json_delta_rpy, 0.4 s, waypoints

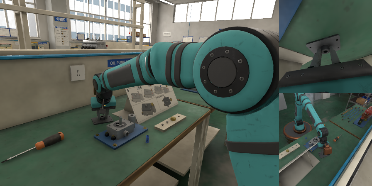R 879 -349 23, 36 -25 -90, 58 82 0, 27. Camera 289 212 390, 53 -80 -28, -83 -56 4

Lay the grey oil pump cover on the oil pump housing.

{"arm": {"position": {"x": -17.9, "y": 5.7, "z": 59.8}, "rotation": {"roll": 0.1, "pitch": 0.1, "yaw": 2.5}, "grip": 0.17}}
